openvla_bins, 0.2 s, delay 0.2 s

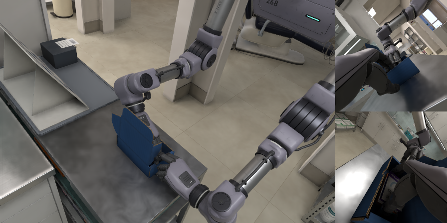R -75 129 842, -17 83 54, 69 49 -53, 96, tips 15 -14 122, 26 106 124, 5 106 125, -11 40 66, -27 38 59. L -12 180 766, -62 12 78, 35 92 14, 45, tips 15 -17 125, 23 -78 125, 5 -77 125, -11 -40 66, -27 -38 59. Base. Camera 697, 15 -72 -68

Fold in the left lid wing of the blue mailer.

128 122 123 130 128 129 247 128 128 128 128 128 128 128 128 128 128 128 128 128 128 128 129 130 130 128 128 128 95 128 128 128 128 129 128 128 128 128 128 128 128 128 128 128 128 128 128
